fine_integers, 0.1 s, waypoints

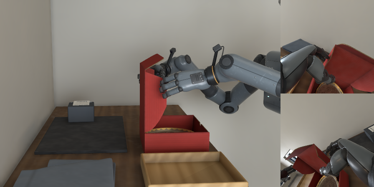R 580 -215 242, 11 97 -20, 99 -11 0, 53, tips 17 12 124, 27 81 125, 6 82 125, -16 82 121. L 579 110 249, 31 -84 -44, -94 -35 0, 62, tips 17 -7 124, 27 -84 124, 6 -86 125, -16 -86 121. Base. Camera 915 1430 454, -16 -97 -17, -99 17 0
58043,-21547,24237,-14380,-12957,-11844,5296,1666,1238,12354,2668,8127,12485,560,8240,12454,-1573,8212,12120,57861,10988,24897,18486,-12853,11497,6182,1666,-700,12359,2699,-8424,12402,560,-8639,12486,-1612,-8639,12102,0,0,0

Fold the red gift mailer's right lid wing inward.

59593,-22353,24399,-13261,-13912,-10706,5190,1680,1266,12353,2664,8174,12497,560,8156,12452,-1573,8107,12120,57916,11151,24854,18355,-12988,11412,6133,1680,-707,12361,2698,-8420,12503,560,-8676,12482,-1627,-8700,12104,3,0,7
